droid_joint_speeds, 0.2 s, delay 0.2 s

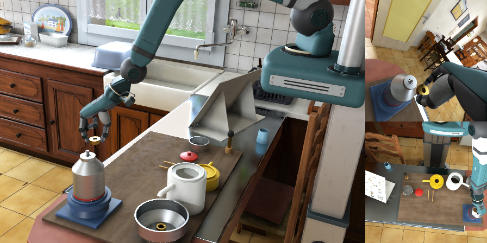R joints -30 61 95 -13 0, 580 313 242, 0 0 -100, 87 50 0, 16, tips 15 25 124, 15 67 125, 6 45 63. Torso joints 980. Camera -49 1162 750, 35 -85 -39, -91 -40 6

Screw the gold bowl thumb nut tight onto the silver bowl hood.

[-0.05, 0.04, -0.08, 0.04, 0.02, 0.99, -0.005, -0.003, 0.004, 0.000, 0.000, 0.000, 0.000, 0.000, 0.000, 0.000]
